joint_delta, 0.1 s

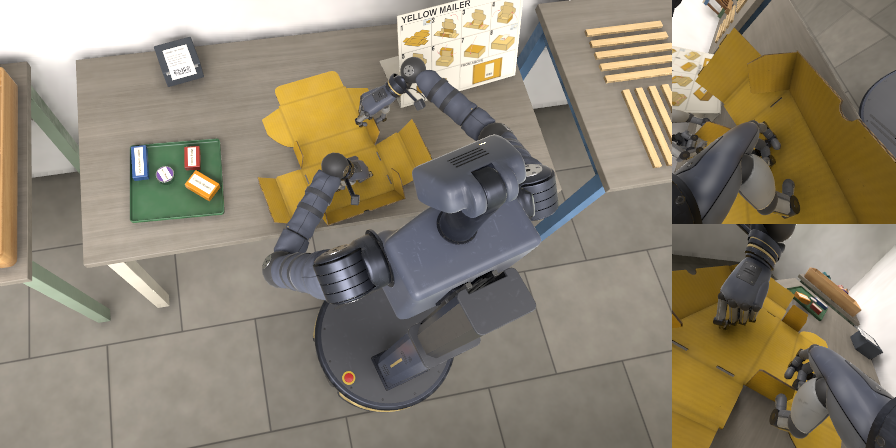R joints 42 25 -40 66 83 -77 -68, 555 -130 49, -8 10 -99, 8 99 9, 13, tips 18 27 106, 17 67 108, 6 43 75, -10 40 66, -21 39 60. L joints 23 18 -51 101 41 -74 -37, 411 3 4, 11 16 -98, -6 99 16, 29, tips 15 -16 107, 16 -78 107, 6 -43 74, -10 -41 66, -21 -39 59. Torso joints 741. Base. Camera -159 426 1534, 29 -20 -94, -42 -90 6

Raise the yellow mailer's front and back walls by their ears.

R502499500495500500497499t500502500i500498500m500500500r500500500l500500500 L499497491484491498499506t499500501i499488505m500500500r500500499l500500500 B500500500
